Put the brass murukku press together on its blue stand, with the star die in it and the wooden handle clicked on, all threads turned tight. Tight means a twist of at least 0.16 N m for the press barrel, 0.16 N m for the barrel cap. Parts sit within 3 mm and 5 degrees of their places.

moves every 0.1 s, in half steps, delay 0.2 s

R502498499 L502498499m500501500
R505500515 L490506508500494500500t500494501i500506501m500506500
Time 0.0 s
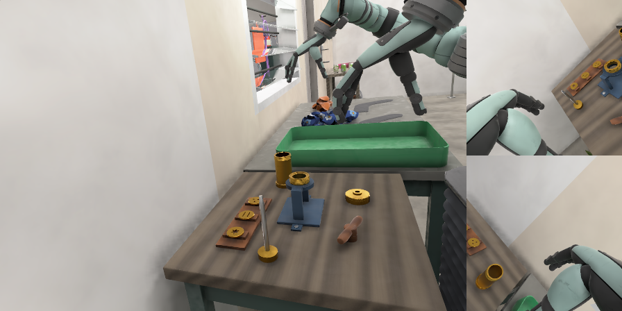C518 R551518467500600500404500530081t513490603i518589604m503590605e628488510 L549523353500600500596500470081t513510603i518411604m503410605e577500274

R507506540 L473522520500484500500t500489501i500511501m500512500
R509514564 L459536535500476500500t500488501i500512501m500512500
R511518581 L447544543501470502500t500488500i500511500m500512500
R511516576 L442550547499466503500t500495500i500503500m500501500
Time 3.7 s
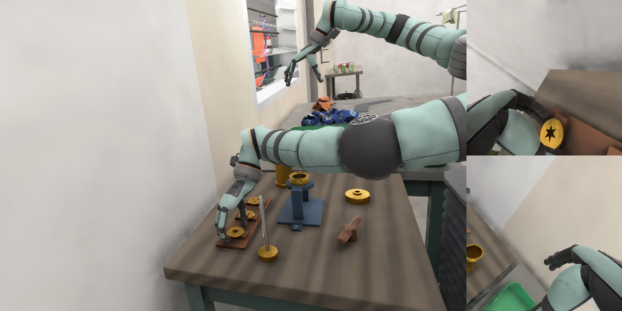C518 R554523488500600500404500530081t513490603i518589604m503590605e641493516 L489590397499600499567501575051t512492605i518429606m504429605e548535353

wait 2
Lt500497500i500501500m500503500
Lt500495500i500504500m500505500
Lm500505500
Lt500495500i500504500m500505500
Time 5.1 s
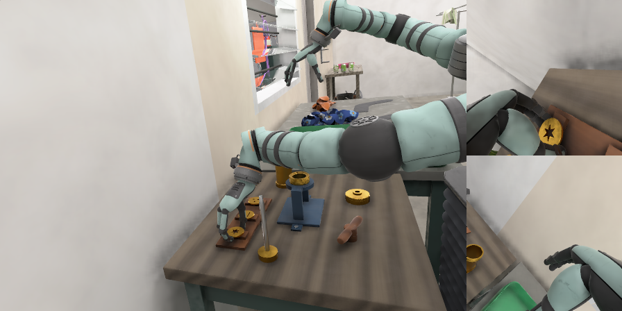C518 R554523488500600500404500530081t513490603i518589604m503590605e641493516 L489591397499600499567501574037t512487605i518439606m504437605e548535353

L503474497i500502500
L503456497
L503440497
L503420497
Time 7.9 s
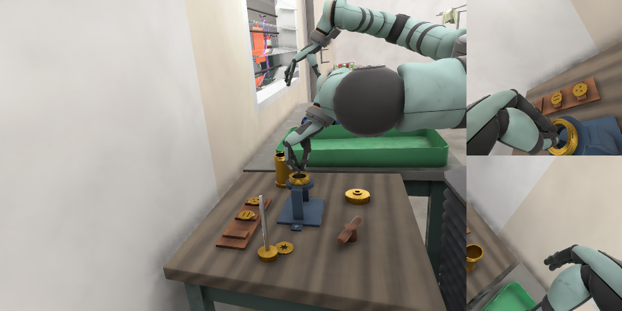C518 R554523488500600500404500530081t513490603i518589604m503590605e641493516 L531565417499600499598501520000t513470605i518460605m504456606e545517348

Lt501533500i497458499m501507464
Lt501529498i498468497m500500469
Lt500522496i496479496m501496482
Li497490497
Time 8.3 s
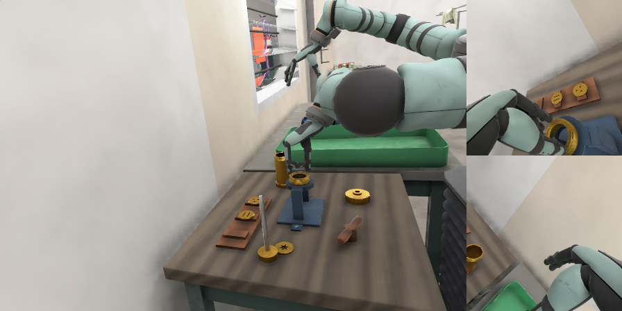C518 R554523488500600500404500530081t513490603i518589604m503590605e641493516 L531565417499600499598501520026t513489607i517433609m504469583e545517348

Lm501498497
Lm501498497
Lt500496501i500501500
L499488490500508500500t500491500i500507501
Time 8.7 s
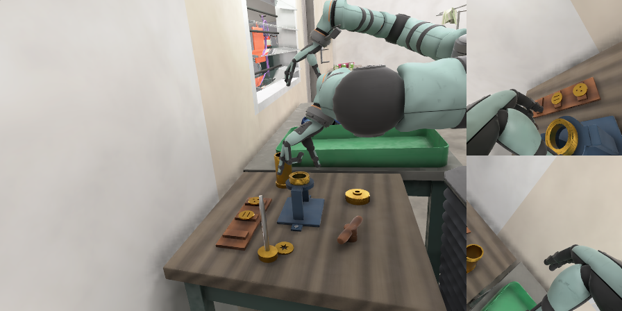C518 R554523488500600500404500530081t513490603i518589604m503590605e641493516 L531565417499600499598501520059t513510603i513412604m505465564e545517348

L494476477498520501500t500487496i500511497
L487478462496534499500t500486489i500514490
L483492451496546499500t500487493i499512495
L479500446494552500500t500502500i500499499
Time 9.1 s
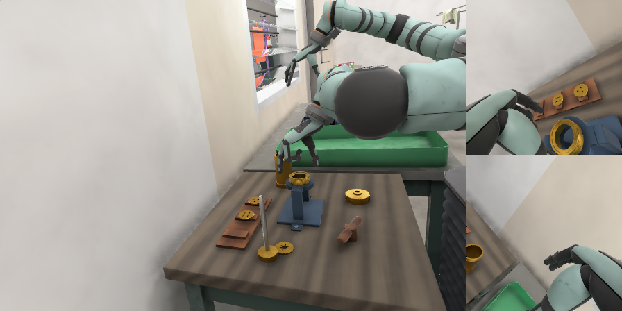C518 R554523488500600500404500530081t513490603i518589604m503590605e641493516 L531563415499600499599501513049t513502604i513418605m506463562e544517344

L479502446494554500500t500501498i500500496
L481502445494554500500t500495497i501505498
L481502443494554502500t500500497i500499499
L479502446494554502500t500498497i500501498
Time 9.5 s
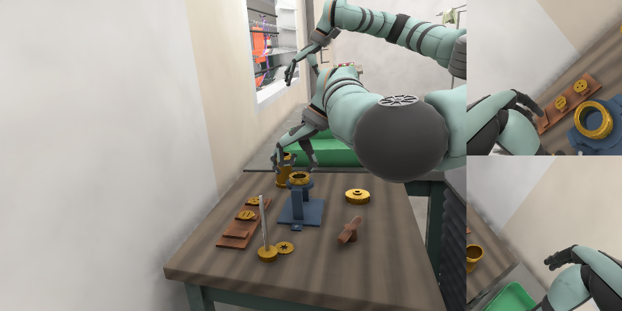C518 R554523488500600500404500530081t513490603i518589604m503590605e641493516 L526563404498600495597500475038t513495599i513426599m506463562e544526326

L479502446495554504500t500492500i501510497m500500499e528526427
L479518446495550504500t500500497i500501496m499500500
L478544446495546504500t500494499i500505499m500500499
L480564458497534503500t500506499i499494499m500500501
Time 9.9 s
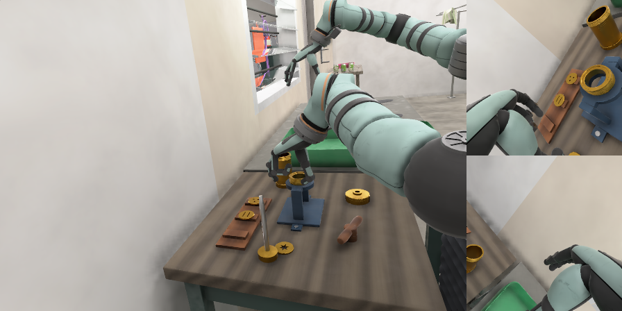C518 R554522488500600500404500530081t513490603i518589604m503590605e641493516 L521564392494600493579500439032t513491595i513430596m506463562e549531307

L485574475499518503500t499504499
L491570486t500504499
L496556493
L499534496
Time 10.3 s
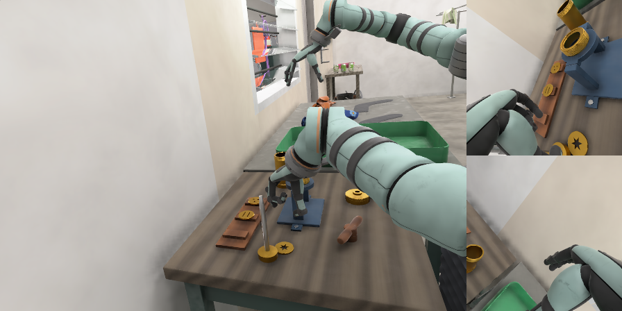C518 R554522488500600500404500530081t513490603i518589604m503590605e641493516 L517577383490599493561500421032t513491593i513430594m505463562e556539297

hold
hold
hold
hold
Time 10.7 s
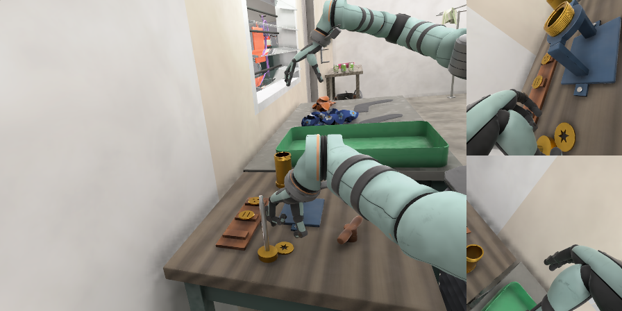C518 R554522488500600500404500530081t513490603i518589604m503590605e641493516 L516585382490599492561500421034t513492593i513429594m505463563e558544297

L500496500
hold
L500496500
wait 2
L497518499
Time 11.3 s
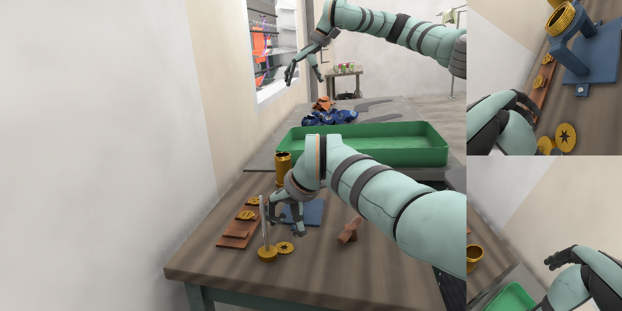C518 R554523488500600500404500530081t513490603i518589604m503590605e641493516 L515585383490599492561500421034t513492593i513429594m505463563e557544297

L495538497
L497542497
L499536498
L501526497
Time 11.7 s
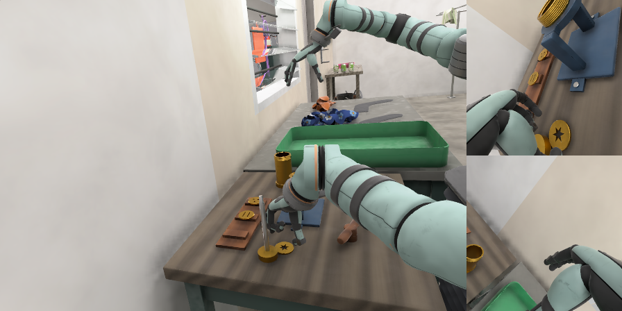C518 R554523488500600500404500530081t513490603i518589604m503590605e641493516 L514591382490599492561500421034t513492593i513429594m505463563e558546297

L502516499
L502508499
hold
hold
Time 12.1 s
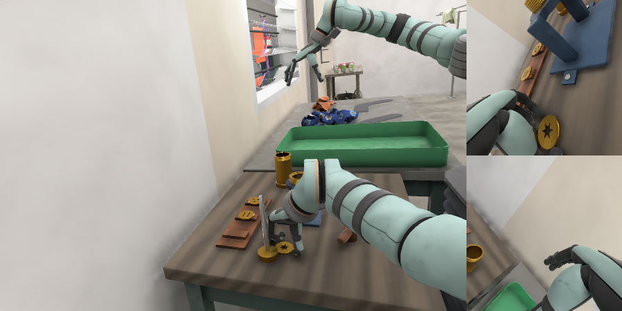C518 R554522488500600500404500530081t513490603i518589604m503590605e641493516 L514596382489599493561501421034t513492592i512429593m505463563e559550298

Lt500497498i500503498
Lt501495498i501505498
hold
Lt501495499i501505500
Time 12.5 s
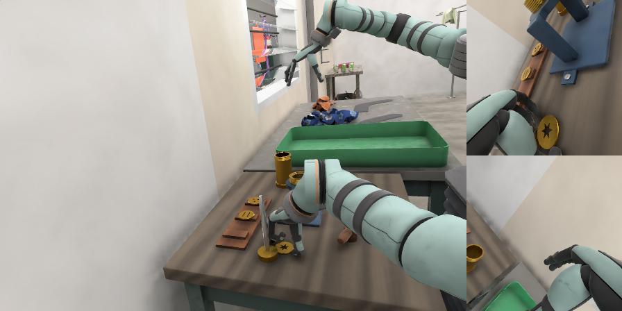C518 R554523488500600500404500530081t513490603i518589604m503590605e641493516 L514596382490599493561501421032t513491591i512429592m505463563e559550298

Lt500495500i500505501
hold
Li500505501
Li500505500
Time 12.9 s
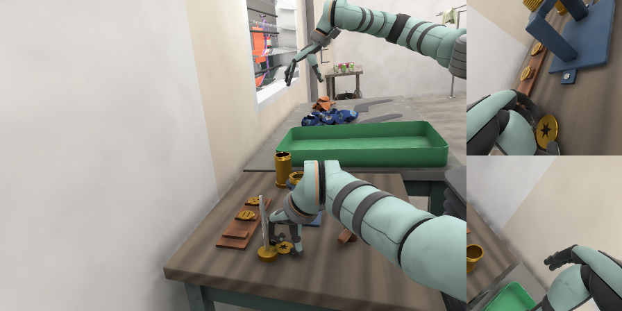C518 R554522488500600500404500530081t513490603i518589604m503590605e641493516 L514596382490599493561501421024t513485590i513434591m505463563e560550298

Lt500501500i500501500
Li500502500m500500499
Lt500499499i500503499m500500497
hold
Lt501497500i501504500m500500497
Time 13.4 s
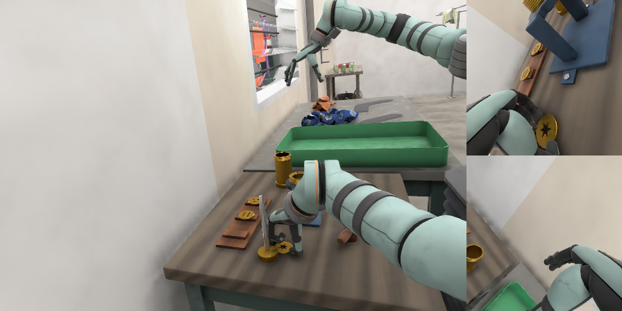C518 R554523488500600500404500530081t513490603i518589604m503590605e641493516 L514596382490599493561501421022t513485590i514437591m505463562e560550298

Lt501497500m500500497
hold
Lm500500497
L501492497
L504484499
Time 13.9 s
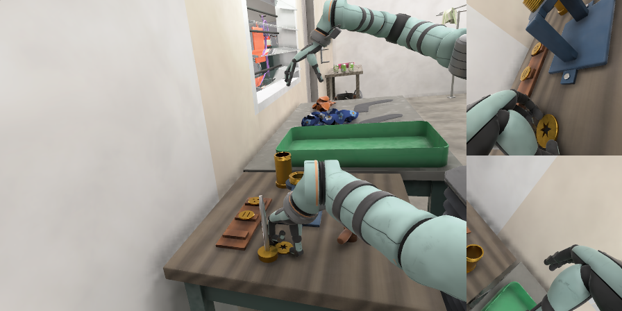C518 R554522488500600500404500530081t513490603i518589604m503590605e641493516 L514596382490599493561501421022t513484590i514437591m505463558e560550298

L505476503t500495499i500505499m500500499
L505470509500496500500m500500498
L502474518500484500500t500496499i500505499
L498480526500472500500t500497499m500499498
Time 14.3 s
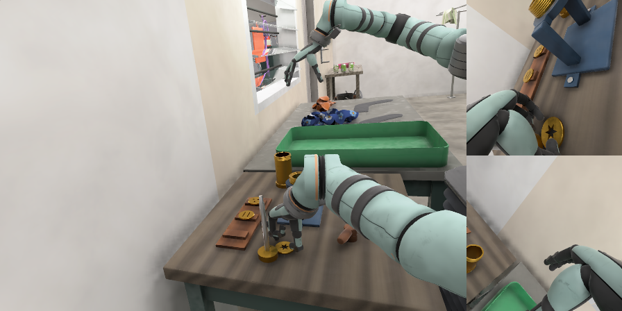C518 R554522488500600500404500530081t513490603i518589604m503590605e641493516 L514593383490599492562500421018t514482590i514441591m506463556e559549298

L494484527500466500500t500499501i500503501m500500508
L492488526500464500500t500498501i500504501
L495492516498478501500t501498501
Lt501496500i501504500
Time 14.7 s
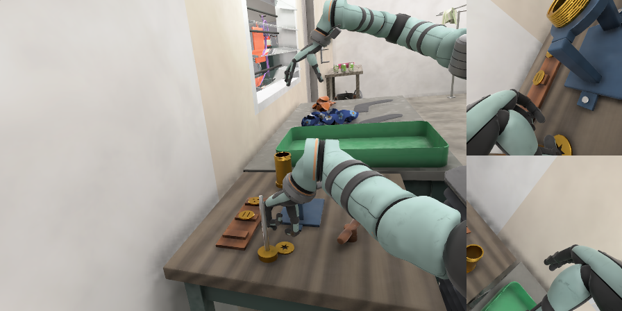C518 R554523488500600500404500530081t513490603i518589604m503590605e641493516 L514590388492599490577500436012t514478590i515444591m506463557e556549304

Lt501496500i501505500
Lt500496500
Lt500497500i500504500
Lt500497500i500505500
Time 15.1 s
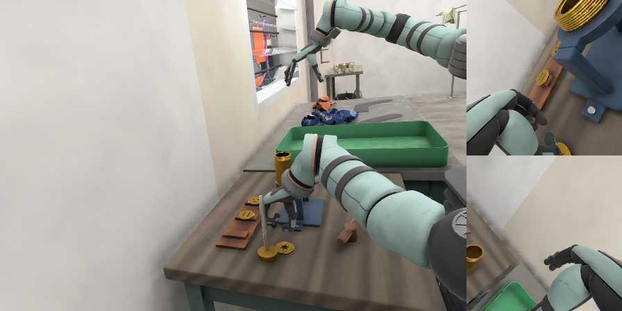C518 R554522488500600500404500530081t513490603i518589604m503590605e641493516 L513589390493599489581500441006t515475590i515449591m506463562e554550308

hold
Lt500497500i501505500
Lt500496500
Lt500501500i499495500
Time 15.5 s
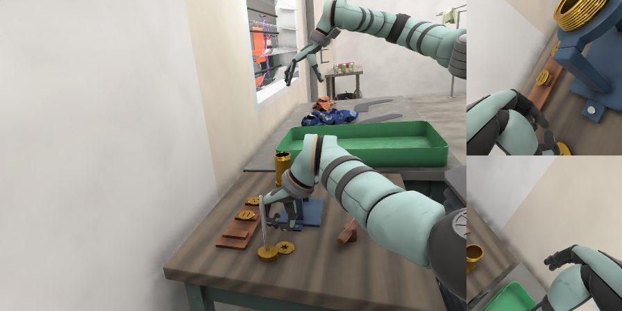C518 R554523488500600500404500530081t513490603i518589604m503590605e641493516 L513589390493599489581500441000t515472591i516454592m506463562e554550308

L502498493502502499500t500507500i498487500
L504498488505504496500t499513500i497482500
L506498485507504496500t499517501i498481500
L505498484505504496500t498515502i498483501
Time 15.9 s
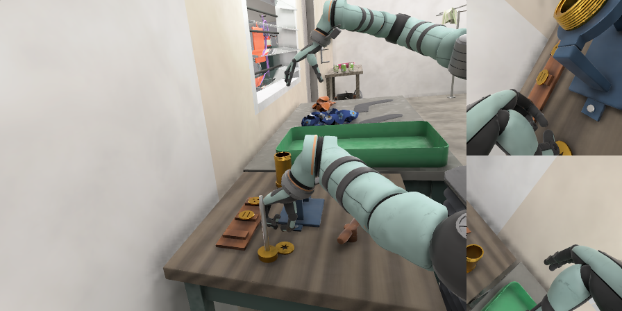C518 R554523488500600500404500530081t513490603i518589604m503590605e641493516 L513589389493599490580500440005t515473591i515448592m506463562e555550308

L506500485505504496500t499512501
L506500485507504496500t499507501
L506498485507506496500
L504498486505506496500
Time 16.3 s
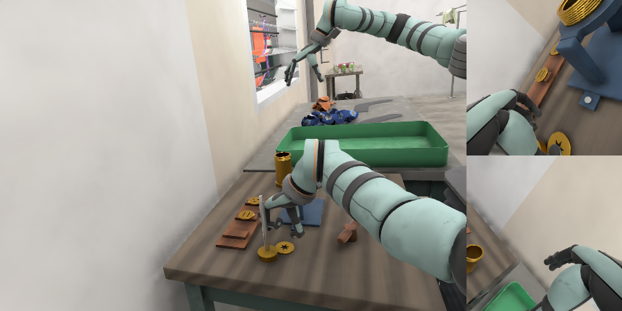C518 R554522488500600500404500530081t513490603i518589604m503590605e641493516 L514590386496600495578500438032t513490592i513430593m506463562e556549303

L504502486505504496500
L504508486505504496500
L501512489
L499516492
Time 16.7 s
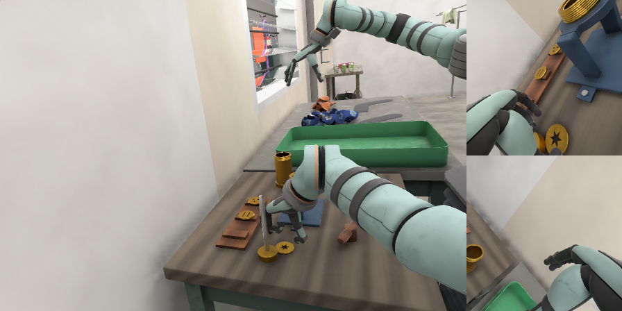C518 R554522488500600500404500530081t513490603i518589604m503590605e641493516 L515591383499600499576500435034t513492593i512429593m506463562e558549299

L501518496
L499518498
L500516500
L502514499
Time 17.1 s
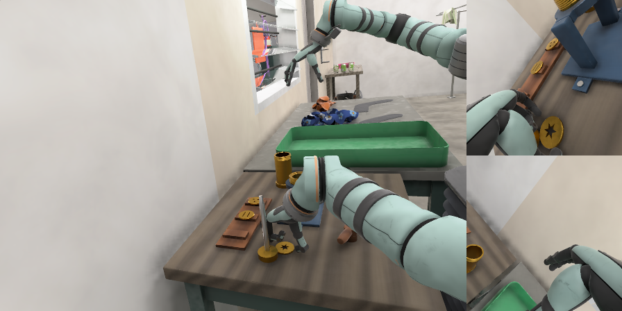C518 R554522488500600500404500530081t513490603i518589604m503590605e641493516 L515595382500600500575500434034t513493593i512429593m506463562e560550297

hold
L502510499t501500501
Li500501501
hold
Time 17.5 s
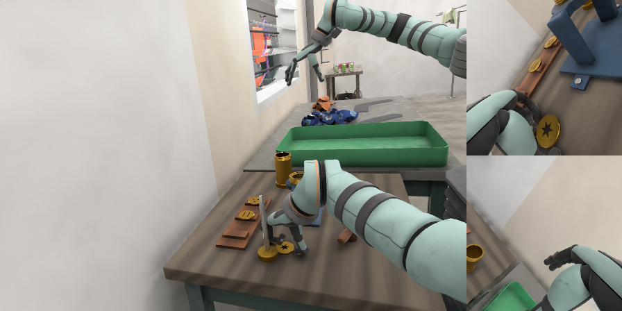C518 R554522488500600500404500530081t513490603i518589604m503590605e641493516 L515596382499600500575500434034t512492592i512428592m506463562e560552298

Lt501498500i501504500
Lt501495499i501506499
hold
hold
Lt501495499i501505500
